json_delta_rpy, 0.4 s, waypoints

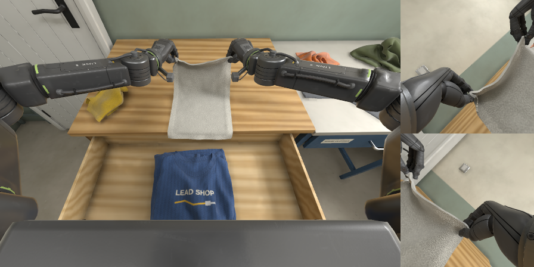R 663 -108 308, 61 22 -76, 72 26 65, 0, tips 14 31 105, 19 42 106, 2 39 106, -11 38 102, -24 39 92. L 662 93 308, 61 -22 -76, -72 26 -65, 0, tips 12 -34 104, 18 -47 107, 4 -39 104, -11 -39 103, -23 -40 92. Base. Head 0 57. Camera 124 0 636, 54 0 -84, 0 -100 0

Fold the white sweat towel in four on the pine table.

{"right": {"position": {"x": -70.0, "y": 0.0, "z": 10.0}, "rotation": {"roll": 0.0, "pitch": 0.2, "yaw": 0.2}, "thumb": {"thumb_x": 0.2, "thumb_y": 14.6, "thumb_z": -5.6}, "index": {"index_x": -1.7, "index_y": -8.6, "index_z": -3.9}, "middle": {"middle_x": 1.1, "middle_y": -4.4, "middle_z": -2.4}, "ring": {"ring_x": 0.1, "ring_y": 1.7, "ring_z": -0.1}, "little": {"little_x": 0.1, "little_y": 0.8, "little_z": 0.0}}, "left": {"position": {"x": -70.0, "y": 0.0, "z": 10.0}, "rotation": {"roll": 0.0, "pitch": 0.2, "yaw": -0.1}, "thumb": {"thumb_x": 2.1, "thumb_y": -11.6, "thumb_z": -4.8}, "index": {"index_x": -0.4, "index_y": 10.9, "index_z": -3.7}, "middle": {"middle_x": 0.1, "middle_y": 0.7, "middle_z": -0.9}, "ring": {"ring_x": 0.1, "ring_y": -0.8, "ring_z": -0.1}}, "base": {"forward": 0.0, "left": 0.2, "turn_left": 0.0}}
